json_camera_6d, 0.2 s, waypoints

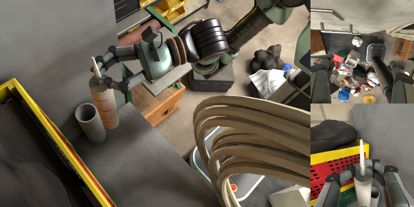R -111 -57 473, -95 31 -2, -29 -86 42, 7, tips 0 -12 145, 12 12 146, -12 13 146. L 535 303 402, -5 46 89, -67 -67 31, 126, tips 0 75 145, 12 -74 147, -12 -74 147. Camera 1675, 6 -46 -89
{"right": {"position": [-0.111, -0.057, 0.473], "rotation": [-0.112, -0.402, -0.909, -0.293, -0.860, 0.417], "gripper": 0.007, "thumb": [0.000, -0.012, 0.145], "index": [0.012, 0.012, 0.146], "middle": [-0.012, 0.013, 0.146]}, "left": {"position": [0.535, 0.303, 0.402], "rotation": [-0.739, 0.578, -0.346, -0.672, -0.673, 0.310], "gripper": 0.126, "thumb": [0.000, 0.075, 0.145], "index": [0.012, -0.074, 0.147], "middle": [-0.012, -0.074, 0.147]}}

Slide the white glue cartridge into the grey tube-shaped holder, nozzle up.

{"right": {"position": [-0.142, -0.072, 0.470], "rotation": [-0.116, -0.416, -0.902, -0.161, -0.888, 0.431], "gripper": 0.000, "thumb": [0.000, 0.011, 0.133], "index": [0.012, -0.007, 0.137], "middle": [-0.012, -0.007, 0.138]}, "left": {"position": [0.535, 0.302, 0.402], "rotation": [-0.739, 0.579, -0.345, -0.672, -0.673, 0.309], "gripper": 0.126, "thumb": [0.000, 0.075, 0.145], "index": [0.012, -0.074, 0.147], "middle": [-0.012, -0.074, 0.147]}}
